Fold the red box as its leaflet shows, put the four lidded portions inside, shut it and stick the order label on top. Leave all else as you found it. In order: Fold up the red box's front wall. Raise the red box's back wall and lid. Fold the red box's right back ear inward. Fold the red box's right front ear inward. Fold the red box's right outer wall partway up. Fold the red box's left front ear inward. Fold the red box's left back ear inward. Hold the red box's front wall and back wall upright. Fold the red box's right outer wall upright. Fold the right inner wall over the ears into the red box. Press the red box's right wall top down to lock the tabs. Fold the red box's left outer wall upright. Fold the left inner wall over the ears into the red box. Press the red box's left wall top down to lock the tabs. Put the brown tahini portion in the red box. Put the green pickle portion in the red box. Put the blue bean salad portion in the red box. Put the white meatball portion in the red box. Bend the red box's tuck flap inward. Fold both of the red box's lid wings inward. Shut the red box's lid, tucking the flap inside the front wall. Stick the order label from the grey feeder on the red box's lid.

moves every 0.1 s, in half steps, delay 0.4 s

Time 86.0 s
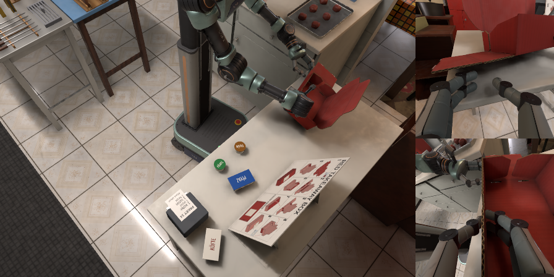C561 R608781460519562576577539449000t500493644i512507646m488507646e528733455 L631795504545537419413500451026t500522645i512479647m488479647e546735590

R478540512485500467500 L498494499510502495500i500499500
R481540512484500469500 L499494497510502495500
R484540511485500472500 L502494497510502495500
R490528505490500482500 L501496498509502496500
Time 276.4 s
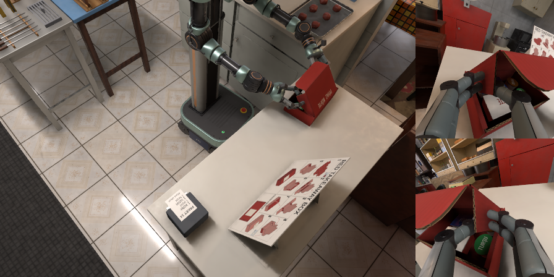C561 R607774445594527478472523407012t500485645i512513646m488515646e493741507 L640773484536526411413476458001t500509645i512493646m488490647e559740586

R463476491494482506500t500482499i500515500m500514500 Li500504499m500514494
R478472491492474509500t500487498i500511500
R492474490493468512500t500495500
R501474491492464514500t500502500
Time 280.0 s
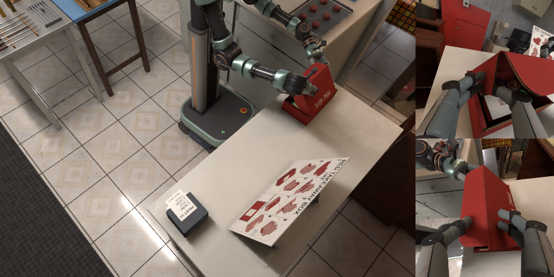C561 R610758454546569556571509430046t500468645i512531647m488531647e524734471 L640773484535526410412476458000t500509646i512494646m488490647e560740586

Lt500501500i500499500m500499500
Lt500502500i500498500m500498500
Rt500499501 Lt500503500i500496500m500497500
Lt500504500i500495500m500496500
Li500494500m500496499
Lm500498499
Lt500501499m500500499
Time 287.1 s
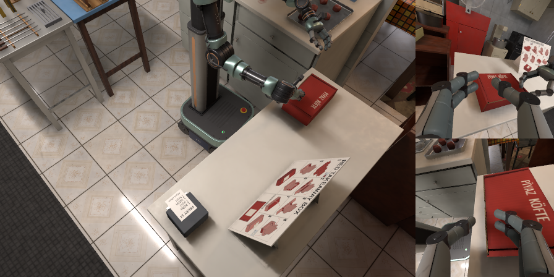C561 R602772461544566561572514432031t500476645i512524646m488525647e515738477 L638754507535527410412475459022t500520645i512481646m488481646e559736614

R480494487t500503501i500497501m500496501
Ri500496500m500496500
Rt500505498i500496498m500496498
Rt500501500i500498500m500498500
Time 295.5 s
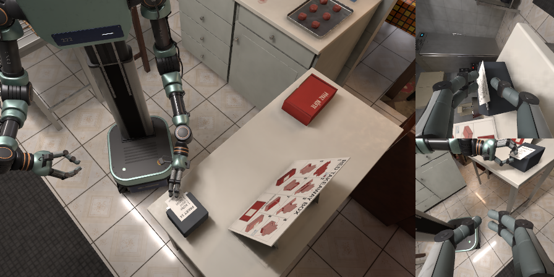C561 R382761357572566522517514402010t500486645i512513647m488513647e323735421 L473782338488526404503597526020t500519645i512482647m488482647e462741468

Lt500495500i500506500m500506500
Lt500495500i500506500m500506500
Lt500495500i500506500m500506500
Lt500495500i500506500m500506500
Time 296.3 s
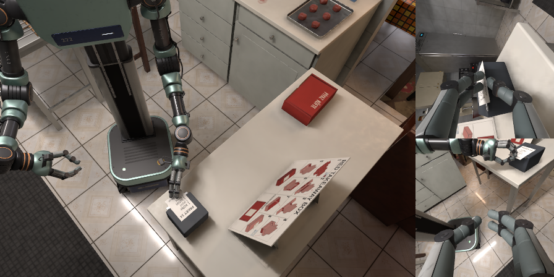C561 R382761357572566522517514402010t500486645i512513647m488513647e323735421 L473782338488526404503597526001t500510646i512492647m488492647e462741467

hold
hold
hold
hold
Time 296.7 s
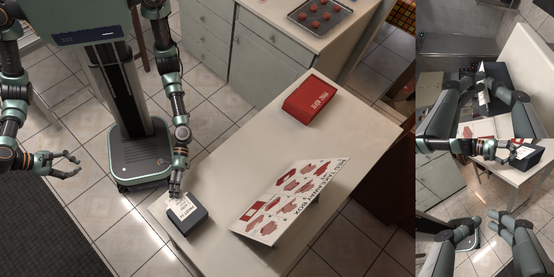C561 R382761357572566522517514402010t500486645i512513647m488513647e323735421 L473782338488526404503597526000t500509645i512494647m488493647e462741467

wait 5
L497494508
L493486512
L489470514
L490452513
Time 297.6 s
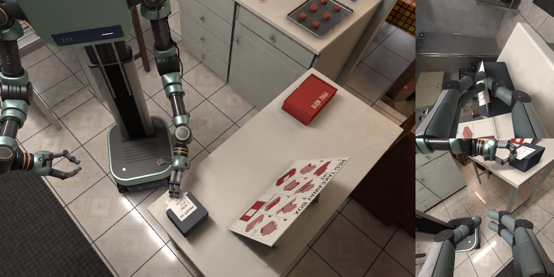C561 R382761357572566522517514402010t500486645i512513647m488513647e323735421 L473782338488526404503597526000t500508645i512494647m488494646e462741467

L491442511
L492442509
L490440508500502500500
L483442508500506500500
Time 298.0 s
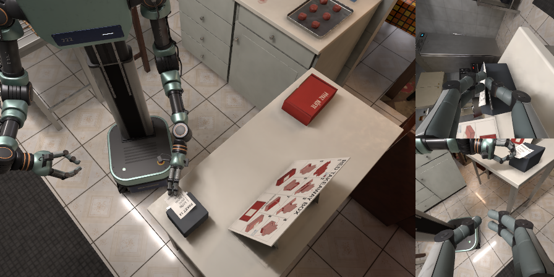C561 R382761357572566522517514402010t500486645i512513647m488513647e323735421 L472778340488526404503597526000t500508645i512495646m488494646e460741470

L462452505502516501500
L439466500503528502500
L426480494503536502500
L420490493503540502500
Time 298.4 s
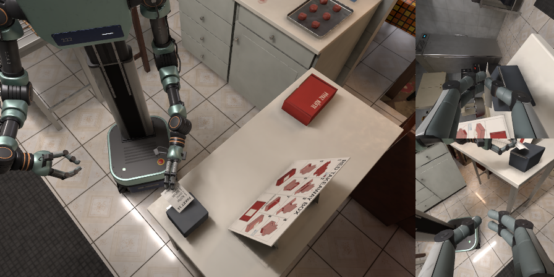C561 R382761357572566522517514402010t500486645i512513647m488513647e323735421 L470766342487526404504596526000t500508645i512495646m488494646e459742474

L420494493503542502500
L420494493503542502500
L420494493503542502500
L421496491505540503500
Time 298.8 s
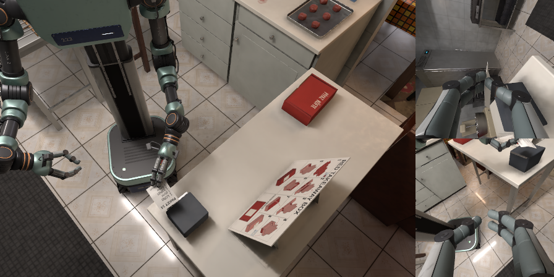C561 R382761357572566522517514402010t500486645i512513647m488513647e323735421 L457761341468528409508596527000t500508645i512495646m488494646e457742472

L419494490505542503500
L425494491504540500500
L453496497503526499500
L483498501502510501500
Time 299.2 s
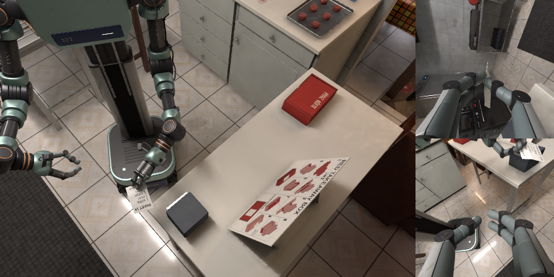C561 R382761357572566522517514402010t500486645i512513647m488513647e323735421 L439760339443530423514595527000t500508645i512495646m488494646e455741463

Lt500495498i500505498m500504499
Lt500496499i500504499m500503500
Lm500503499
hold
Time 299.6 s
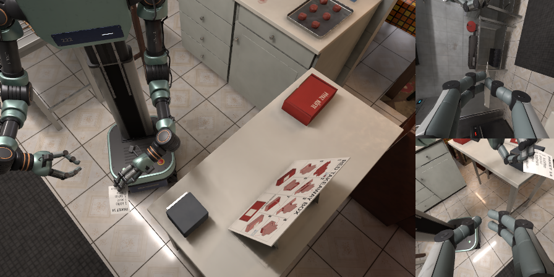C561 R382761357572566522517514402010t500486645i512513647m488513647e323735421 L426760338428531438520595526000t500508645i512495646m488494646e452738452

Li500504498
L503498499
hold
hold
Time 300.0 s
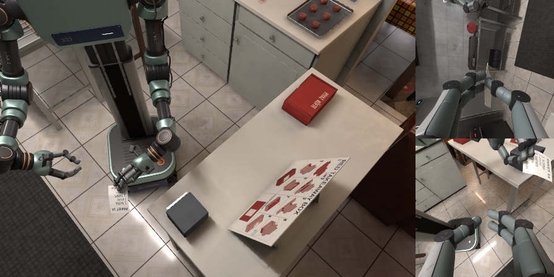C561 R382761357572566522517514402010t500486645i512513647m488513647e323735421 L426760338427531439519595525000t500508645i512495647m488494647e452738452

hold
B500502502
B501508507
B502516514
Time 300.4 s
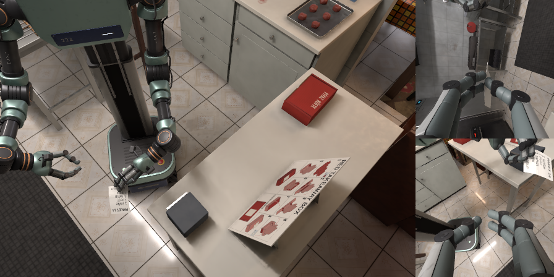C561 R382761357572566522517514402010t500486645i512513647m488513647e323735421 L427760337427531439519595526000t500508645i512495647m488494646e453738451

B503525523
L510500504 B504534531
B504543539
B505550545
B505555550
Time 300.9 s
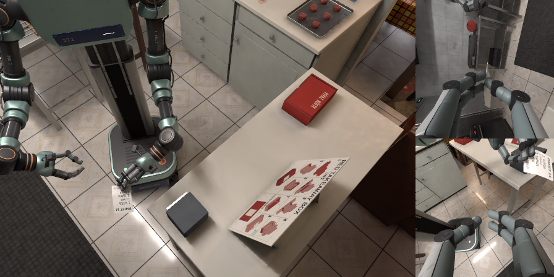C561 R386761357572566523519514403010t500486645i512513647m488513647e327735420 L431760338429531437519595526000t500508645i512495647m488494646e456738453

B505562556
B505566561
B505568563
B505572566
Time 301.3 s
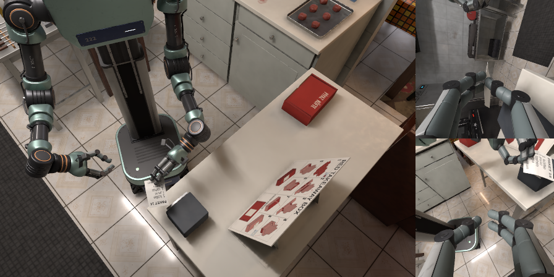C561 R417761360569566531529514405010t500486645i512513647m488513647e350735416 L463760346436531430516595528000t500508645i512495647m488494646e475738462

B505574567
B505574568
B505573567
B505570564
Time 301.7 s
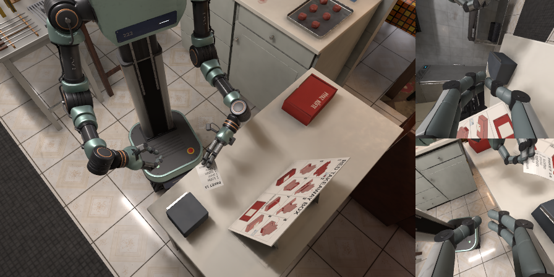C561 R463761370562566542545514412010t500486645i512513647m488513647e387735414 L511760364448531420511595530000t500508645i512495647m488494646e502738481

B505567561
B505564559
B505558554
B505554549
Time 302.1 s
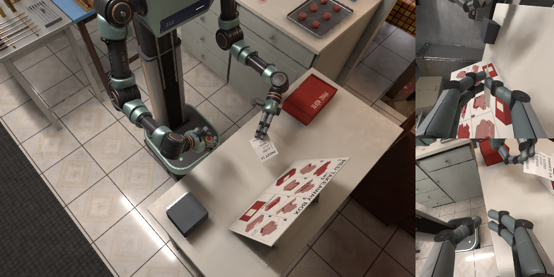C561 R513761392553566553561514422010t500486645i512513647m488513647e430735420 L561760396465531412505595532000t500508645i512495647m488494646e530738509

B505548543
B504540536
B503530529
B502523522
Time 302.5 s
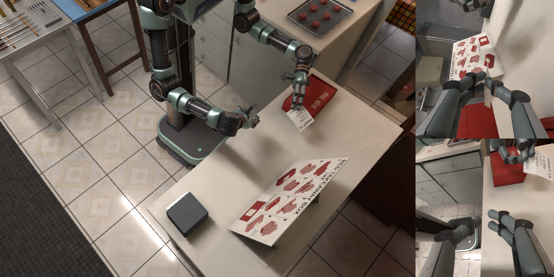C561 R552761419543566561573514433010t500486645i512513647m488513647e465735432 L599760430480531407499595532000t500508645i512495647m488494646e549738536

B502514513
hold
hold
hold
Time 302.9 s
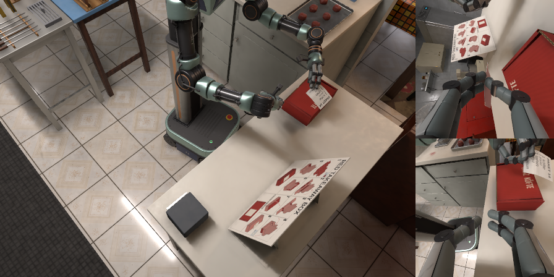C561 R575761440536566566580514442010t500486645i512513647m488513647e487735443 L620760456491531405496595531000t500508645i512495647m488494646e559738555

hold
hold
hold
hold
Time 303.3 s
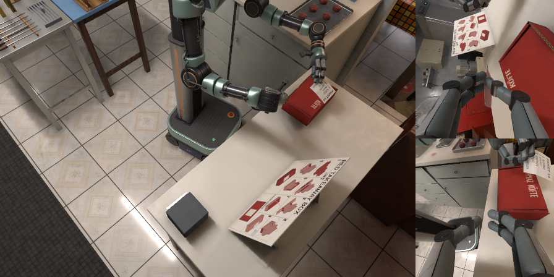C561 R579761444535566566581514444010t500486645i512513647m488513647e491735446 L624760461493531405495595531000t500508645i512495647m488494646e561738559

hold
hold
hold
hold
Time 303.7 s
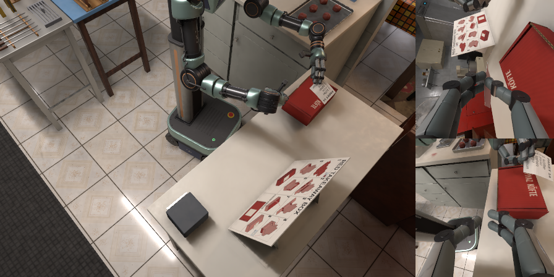C561 R579761443535566567581514444010t500486645i512513647m488513647e491735445 L624760461493531405495595531000t500508645i512495647m488494646e561738559

R535506493496502488500 L491514506502498504500
R572514486493504477500 L486530510506498506500
R592518482493504470500 L484542511507498507500
R590518480491506469500 L485540509506498509500
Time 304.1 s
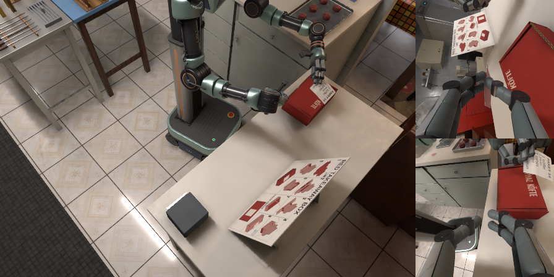C561 R579761443535566567581514444010t500486645i512513647m488513647e491735445 L624760461493531405495595532000t500508645i512495647m488494646e561738559

R591518479490506468500 L485536509510496514500
R582516482490506470500 L486526508516496519500
R553510491 L490520505521496523500
R518502497497502493500 L493516503522496525500
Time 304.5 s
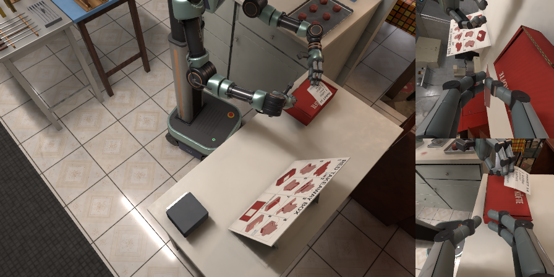C561 R591764441544563564582502442010t500486645i512513647m488513647e499735447 L622765462493534406492594534000t500508645i512495647m488494646e559739560

L495512504524496526500
L493512503524496526500
L493512503521496527500
L495514504520498529500
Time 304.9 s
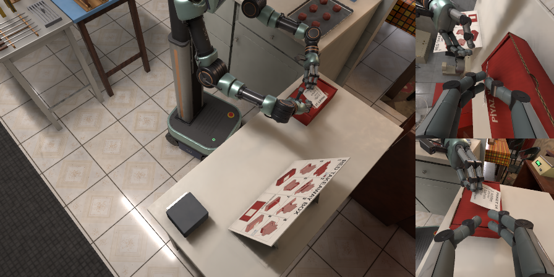C561 R607767437557556559578484440010t500486645i512513647m488513647e508733447 L619772463491542410479588543000t500508645i512495647m488494646e558739559

L497514505520498529500
L498512503519498526500
L496506502512498515500
L496502502506500506500
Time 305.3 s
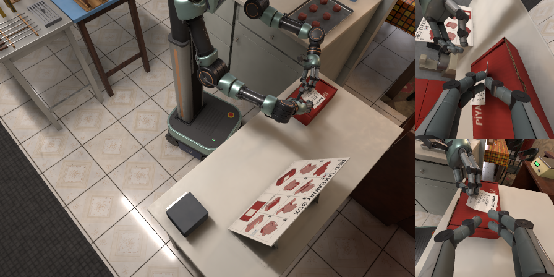C561 R608767437558556559578482440010t500486645i512513647m488513647e508733447 L618775464484554417462574556000t500508645i512495647m488494646e561737556

Lt500495498i500505498
Lt500494497m500504498
Lm500505498
Li500506497
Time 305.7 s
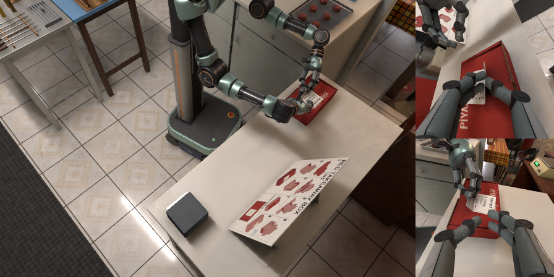C561 R608767437558556559578483440010t500486645i512513647m488513647e508733447 L618778465475560424449559563000t500508645i512495647m488493647e566735554

R510504514
R529512532
R547520550 Li500505498
R552522553
